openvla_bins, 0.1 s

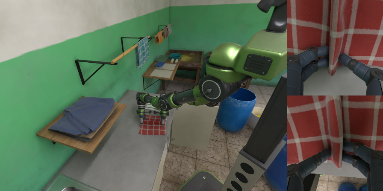R 166 243 1265, 1 83 56, 14 -56 82, 17, tips 0 -16 141, 12 19 143, -12 17 143. L -5 236 1291, 10 83 55, -14 56 -82, 15, tips 0 15 140, 12 -17 143, -12 -17 143. Base. Camera 1838, -5 -83 -56

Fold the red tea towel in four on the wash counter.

128 128 128 128 128 128 39 128 127 129 128 129 129 128 129 129 128 128 128 128 128 128 34 128 130 129 128 127 128 128 127 129 128 128 128
